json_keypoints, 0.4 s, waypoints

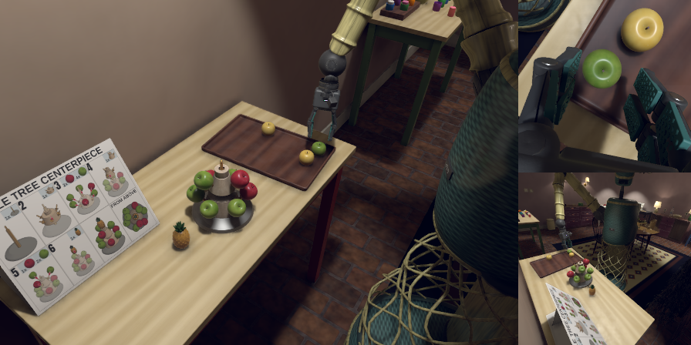R 508 -339 90, 1 28 -96, 100 -2 0, 56. Camera 514 808 866, 13 -75 -65, -98 -20 3
{"arm": {"points": [507.5, -372.8, 205.1, 470.4, -338.7, 89.8, 546.6, -340.3, 89.9]}}

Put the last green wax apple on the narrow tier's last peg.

{"arm": {"points": [508.4, -361.8, 153.4, 468.1, -332.6, 37.8, 543.9, -324.6, 38.5]}}
